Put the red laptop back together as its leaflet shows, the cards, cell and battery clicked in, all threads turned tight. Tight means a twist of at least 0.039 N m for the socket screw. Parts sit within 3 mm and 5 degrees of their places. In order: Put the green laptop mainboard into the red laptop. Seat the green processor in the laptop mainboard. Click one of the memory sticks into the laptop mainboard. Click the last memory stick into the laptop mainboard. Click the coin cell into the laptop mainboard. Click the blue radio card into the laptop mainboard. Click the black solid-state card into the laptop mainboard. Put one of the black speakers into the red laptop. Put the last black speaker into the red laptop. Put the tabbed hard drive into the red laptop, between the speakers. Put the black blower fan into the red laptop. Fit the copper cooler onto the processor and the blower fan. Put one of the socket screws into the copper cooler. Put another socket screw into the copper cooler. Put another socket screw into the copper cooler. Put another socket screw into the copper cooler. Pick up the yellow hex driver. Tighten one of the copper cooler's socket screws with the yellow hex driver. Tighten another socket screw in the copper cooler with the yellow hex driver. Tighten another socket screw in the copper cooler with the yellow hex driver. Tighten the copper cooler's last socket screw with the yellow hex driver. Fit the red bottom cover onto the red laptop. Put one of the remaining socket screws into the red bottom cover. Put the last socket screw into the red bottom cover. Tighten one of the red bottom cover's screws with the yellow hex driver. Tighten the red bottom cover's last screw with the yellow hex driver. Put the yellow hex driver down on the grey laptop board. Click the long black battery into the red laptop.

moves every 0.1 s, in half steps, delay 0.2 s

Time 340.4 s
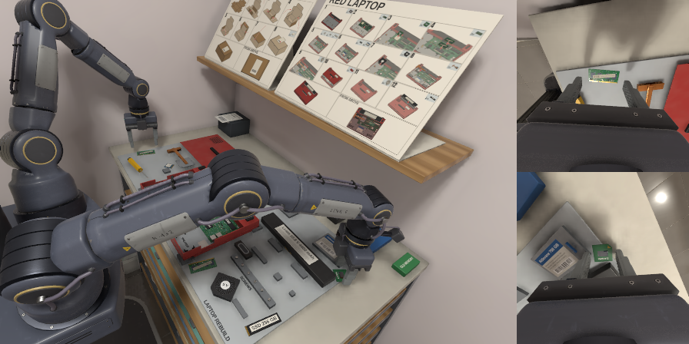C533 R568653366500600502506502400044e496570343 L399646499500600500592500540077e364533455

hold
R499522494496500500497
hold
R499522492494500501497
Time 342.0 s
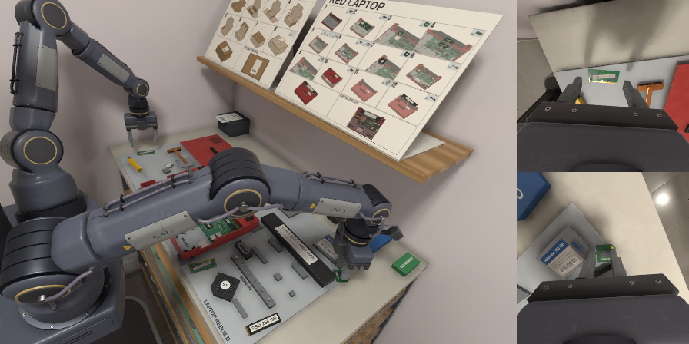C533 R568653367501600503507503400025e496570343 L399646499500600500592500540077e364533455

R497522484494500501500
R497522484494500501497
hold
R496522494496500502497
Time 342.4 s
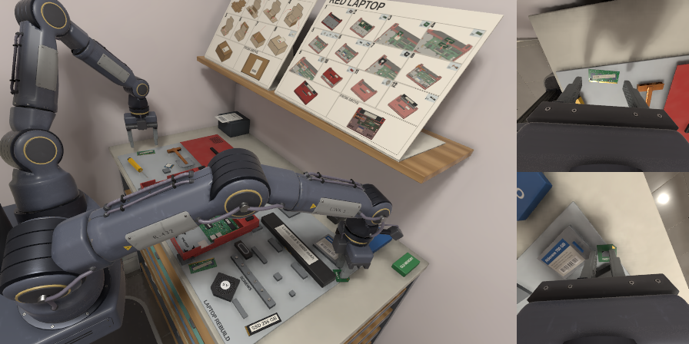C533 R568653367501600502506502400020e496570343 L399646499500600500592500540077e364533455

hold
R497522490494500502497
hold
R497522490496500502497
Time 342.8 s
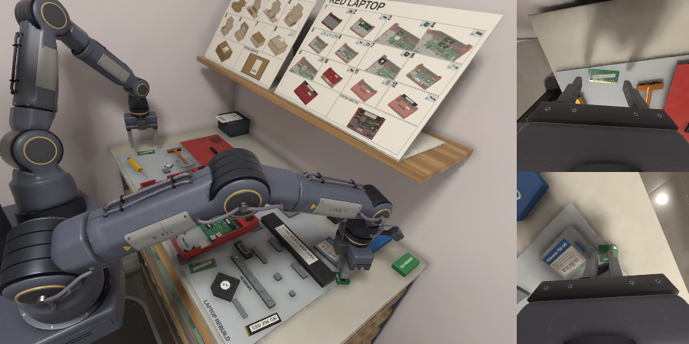C533 R568653367501600502506502400015e496570343 L399646499500600500592500540077e364533455

hold
R497522488496500500497
hold
R497522486494500501497
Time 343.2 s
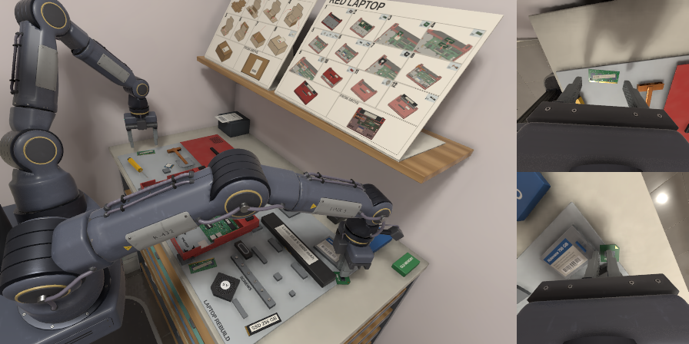C533 R568653367501600502507502400010e496570344 L399646499500600500592500540077e364533455

hold
R495522490496500502497
hold
hold
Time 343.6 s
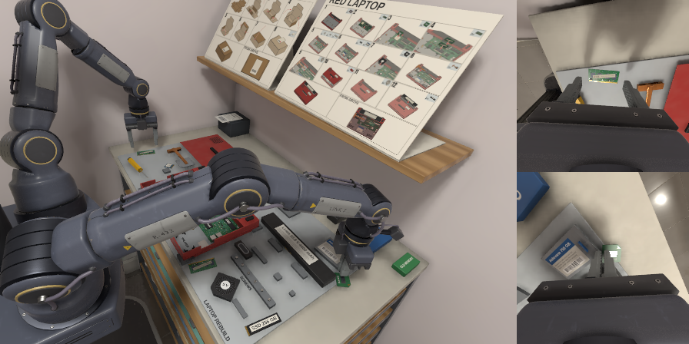C533 R568653367502600501507501400000e496570344 L399646499500600500592500540077e364533455

hold
hold
R497524488
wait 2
R497524488496500502540
R497520486496500502540
R497502486496500502540
R497482486496502502540
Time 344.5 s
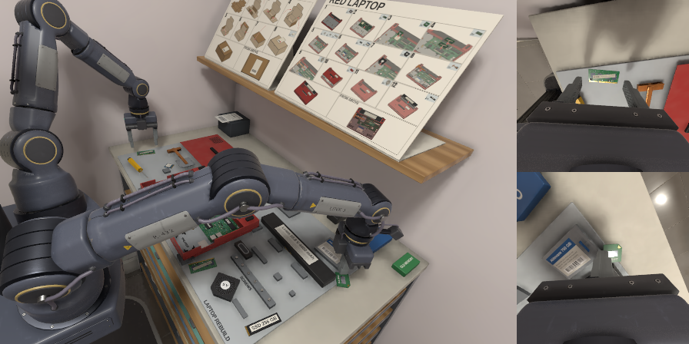C533 R568653367501600501507501400000e496571344 L399646499500600500592500540077e364533455

R496466498498500500534
R496460500
R496476500500500500500
hold
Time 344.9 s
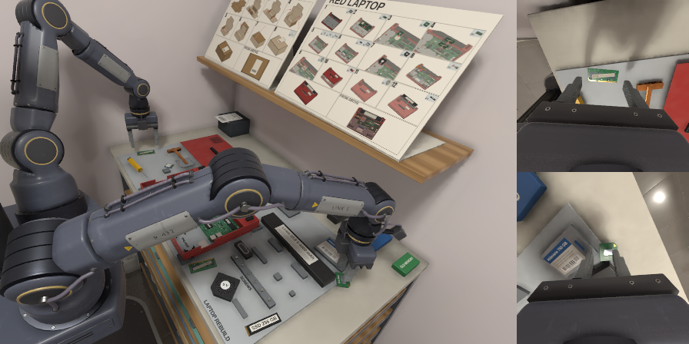C533 R568648365500600500506500400047e495568343 L400646499500600500592500540077e363533455

hold
hold
hold
hold
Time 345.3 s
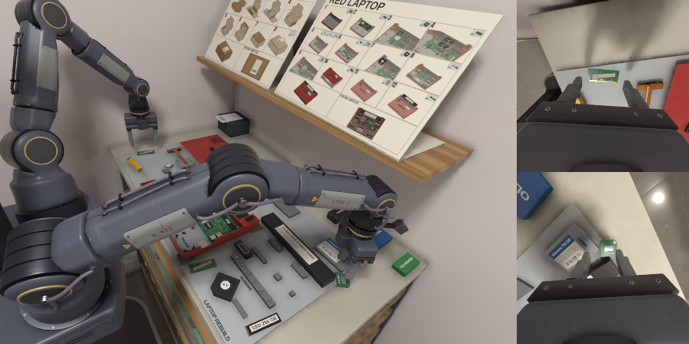C533 R568647366500600500506500400047e495568343 L399646499500600500592500540077e363533455

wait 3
R501508488500506500460
R504518476500512498460
R506522471500512498460
R506516477502510500500
R503510486500506500467
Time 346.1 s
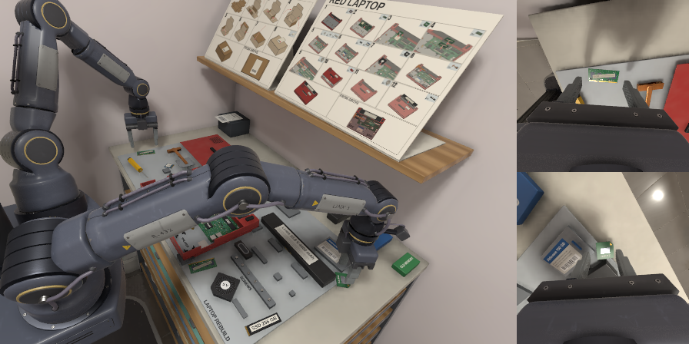C533 R569650362501600500500500400033e496568342 L399646499500600500592500540077e363533455

hold
hold
R498498500
R498506500
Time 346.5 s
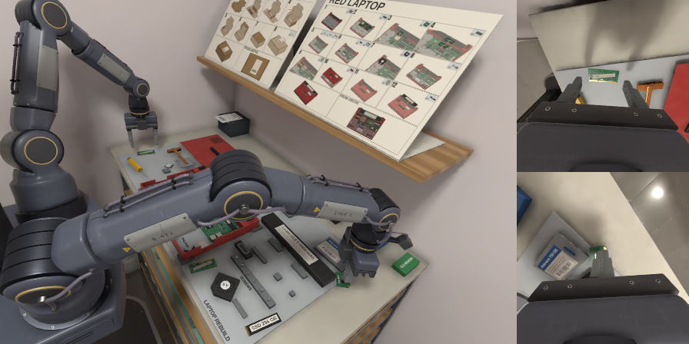C533 R569651360501600500497500400000e496569341 L399646499500600500592500540077e363533455

R498514500
R498516498
R498514498
R501508494
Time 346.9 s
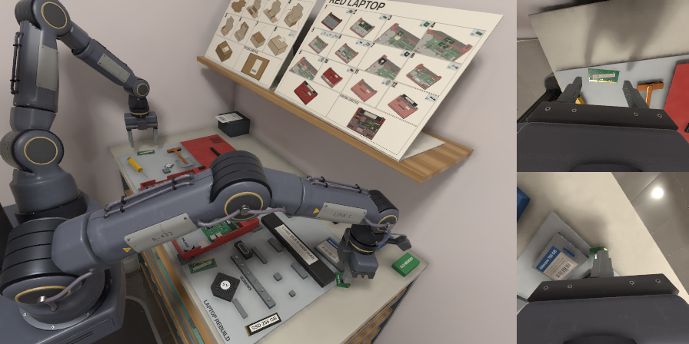C533 R569654360501600500497500400000e497570342 L399646499500600500592500540077e363533455

R505504488
R509504483
R510506481
R509504483
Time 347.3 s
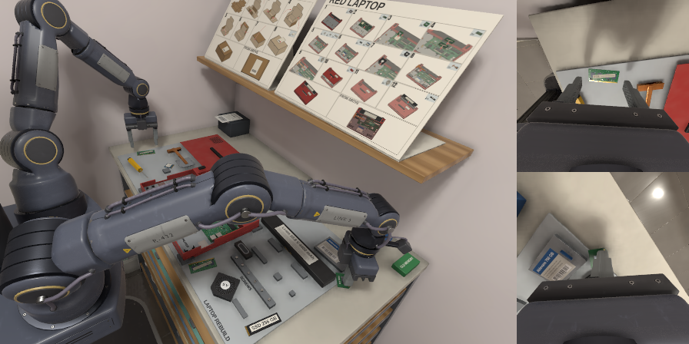C533 R570654359501600500498500400000e497572341 L399646499500600500592500540077e363533455

R509504483
R509504483
R509506485
R507502487
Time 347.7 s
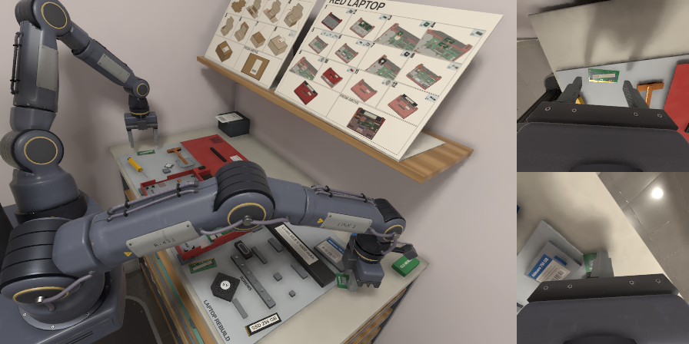C533 R572656356500600500498500400000e499574340 L399646499500600500592500540077e363533455

R507502485
R507500485
R507498487
hold
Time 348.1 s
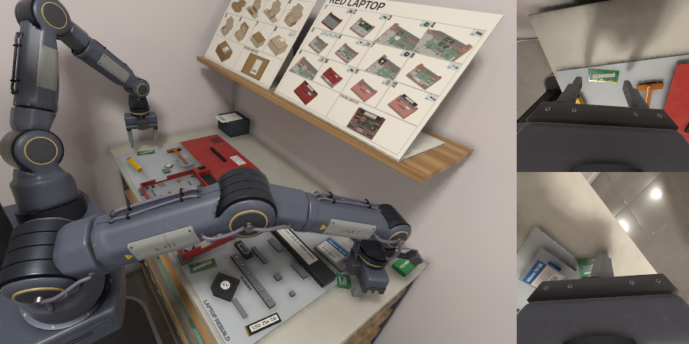C533 R574656353501600500497500400000e500576338 L399646499500600500592500540077e363533455

R502496496
R498480502
R494464504502502500540
R493458507502500500540
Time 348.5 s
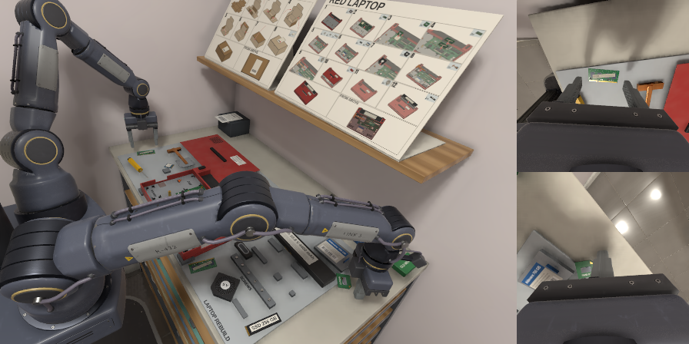C533 R575656352501600500498500400000e500577338 L399646499500600500592500540077e363533455

R493466507500500500540
R495480506500500500540
R496490502500500500528
hold
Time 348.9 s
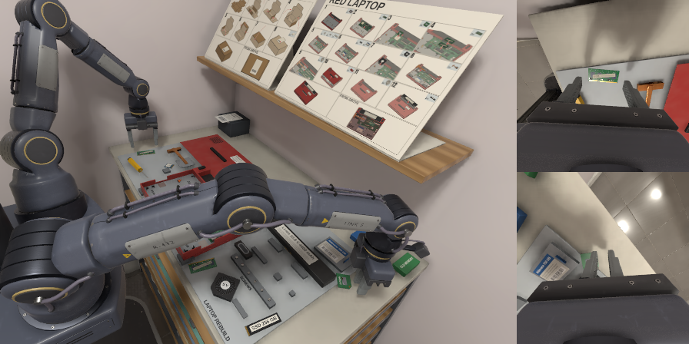C533 R574648354501600500497500400033e498573338 L399646499500600500592500540077e363533455

hold
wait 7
R491496509500500500460
R483496517500500500460
R478494526500500500460
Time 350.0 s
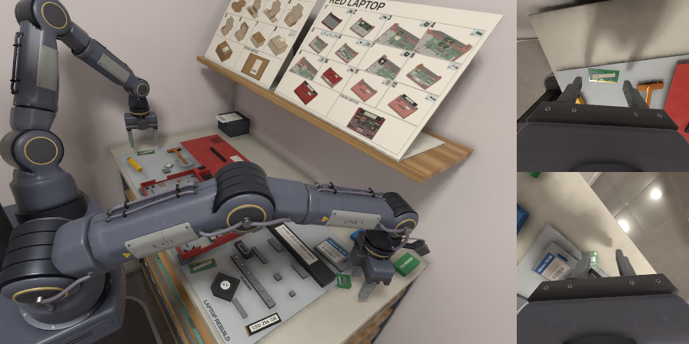C533 R574648354501600500497500400047e498572339 L399646499500600500592500540077e363533455

R480496524
R480498526
R480504524500500500464
R482508524
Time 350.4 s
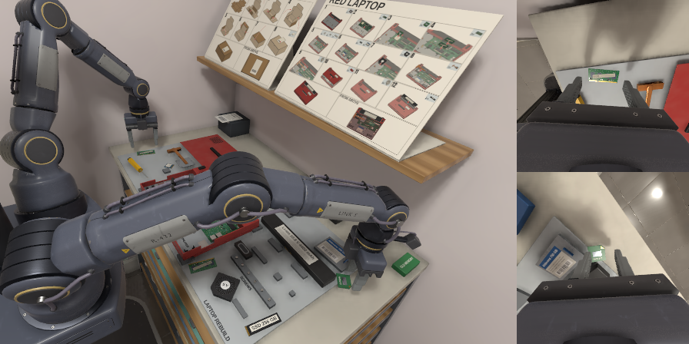C533 R570648359501600500497500400028e496568341 L399646499500600500592500540077e363533455

R484512519
R489518511
R494518504
R498512500
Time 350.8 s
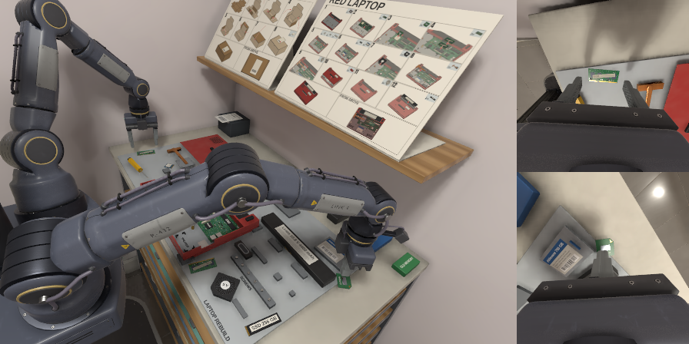C533 R567650364501600500497500400000e495567343 L399646499500600500592500540077e363533455

hold
R498506498
R498510498
R498514498
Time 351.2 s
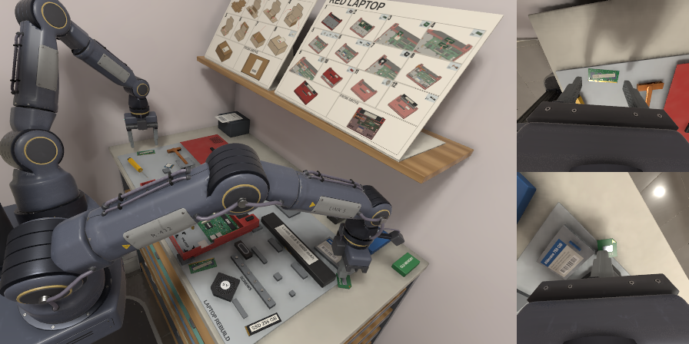C533 R567652364501600500497500400000e495568343 L399646499500600500592500540077e363533455

R498512500
hold
hold
hold
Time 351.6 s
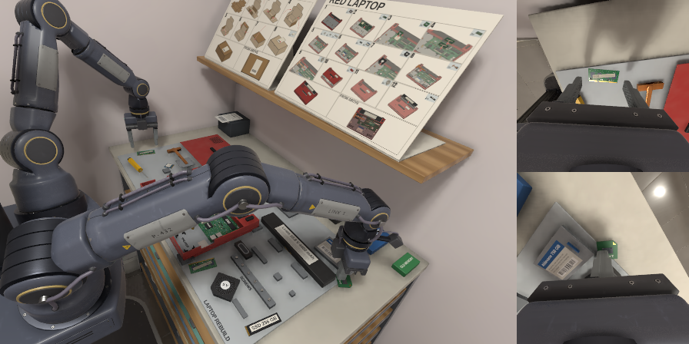C533 R567654364501600500497500400000e495568343 L399646499500600500592500540077e363533455

R503504494
R507504487
R510504481
R510506479
R510508477
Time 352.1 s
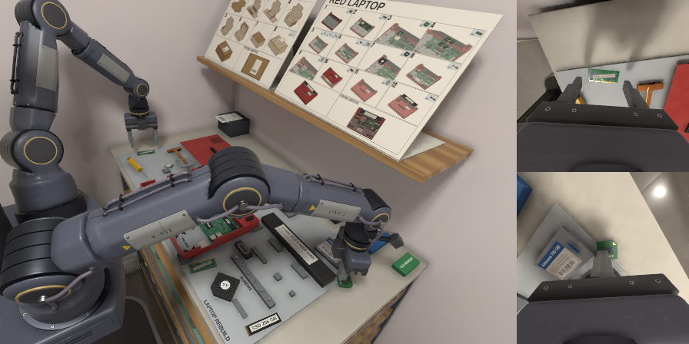C533 R567654363500600500498500400000e496569342 L399646499500600500592500540077e364533455

R512510477
R512512477
R512514477
R512514477
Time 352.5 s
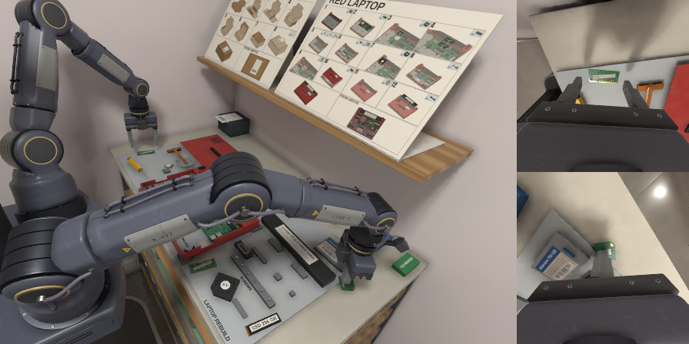C533 R569654361500600501498501400000e497572341 L399646499500600500592500540077e363533455

R512514475
R512512473
R512512473
R507504485
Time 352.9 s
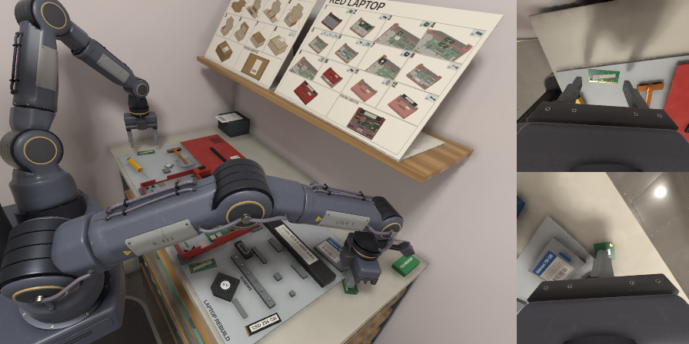C533 R571655359500600502498502400000e498573340 L399646499500600500592500540077e364533455

R501502494
R500494496
R500482496498500500540
R501468494500500500540
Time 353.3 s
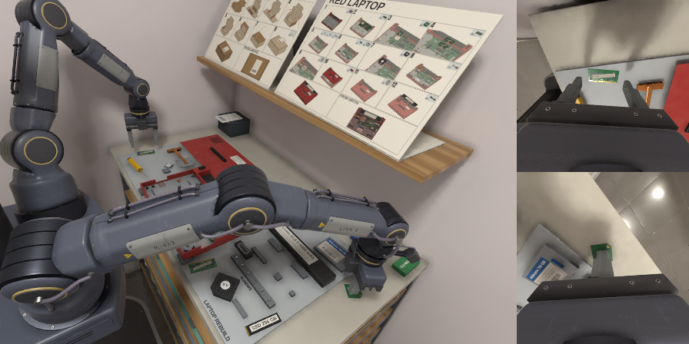C533 R573656355500600500497500400000e499575339 L399646499500600500592500540077e364533455

R503462494500500498540
R503468492500500498540
R503478494500500500540
R502490496500500500528
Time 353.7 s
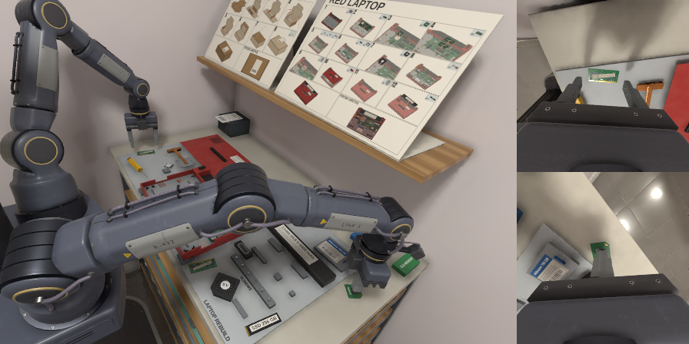C533 R574650354501600500497500400012e498573339 L399646499500600500592500540077e363533455

R498498498
R498498498500500500500
hold
hold
